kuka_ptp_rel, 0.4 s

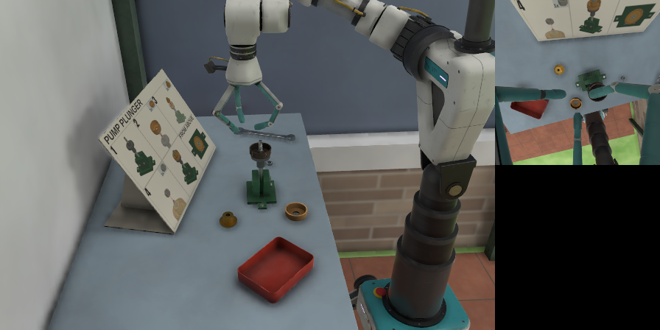R joints 119 32 -97 114 111 -87 -138, 519 -46 1038, 1 0 -100, -79 -61 -1, 46, tips 0 -29 168, 26 15 168, -25 15 167. Torso joints 301. Camera 613 975 1625, -8 -83 -55, -99 11 -3

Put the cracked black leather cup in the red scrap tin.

PTP_REL {A1 -0.21, A2 5.20, A3 -0.09, A4 6.53, A5 -0.86, A6 0.21, A7 1.39}
